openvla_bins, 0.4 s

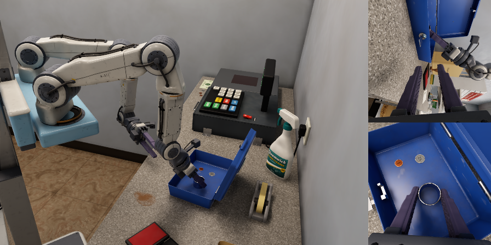R 55 215 1119, 44 57 70, 57 43 -71, 42. L -116 114 1198, 57 56 -60, 24 -81 -53, 30. Camera 1677, 4 -87 -49

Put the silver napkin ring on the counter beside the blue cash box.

124 87 95 127 140 135 101 128 128 128 128 128 128 95
